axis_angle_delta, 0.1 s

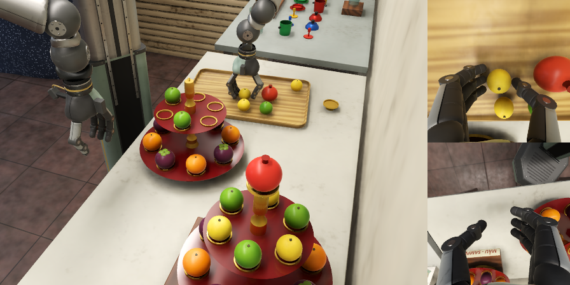R 419 -284 985, -1 0 -100, -54 84 0, 44, tips 0 -31 145, 23 29 146, 0 30 146, -23 29 146. L 274 317 830, 1 -1 -100, 82 58 0, 46, tips 0 33 145, 23 -30 146, 0 -30 147, -23 -30 146. Base. Camera 1198 -473 1585, -63 45 -63, 58 82 0

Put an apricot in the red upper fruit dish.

right position: 0.0 0.0 0.0; gripper: 4.4; thumb: 0.0 0.0 0.0; index: 0.0 0.0 0.0; middle: 0.0 0.0 0.0; ring: 0.0 0.0 0.0
left position: 0.0 0.0 -0.1; rotation: -0.22 -0.89 0.40 0.1; gripper: 2.3; thumb: 0.0 -1.2 0.0; index: 0.0 1.2 0.0; middle: 0.0 1.2 0.0; ring: 0.0 1.2 0.0
base: 0.0 0.0 0.0
